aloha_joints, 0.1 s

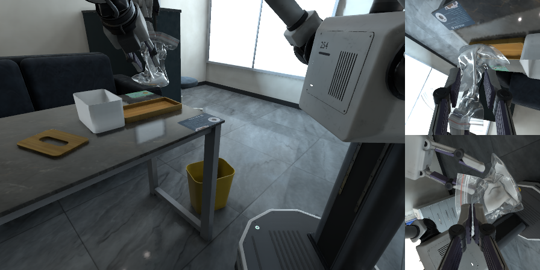R joints 134 -2 64 48 -93 -29, 605 -71 1074, -29 71 -64, 24 -59 -77, 2. L joints 137 -11 77 57 -75 85, 601 4 1016, -15 -71 -68, 95 9 -30, 31. Torso joints 540. Camera 479 547 1096, -3 -89 -45, -100 2 4
[2.391, -0.188, 1.349, 0.999, -1.315, 1.489, 0.33, 2.347, -0.043, 1.120, 0.833, -1.615, -0.499, 0.02, 0.540]

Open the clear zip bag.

[2.419, -0.161, 1.374, 0.997, -1.308, 1.471, 0.35, 2.348, -0.043, 1.120, 0.833, -1.615, -0.499, 0.00, 0.540]
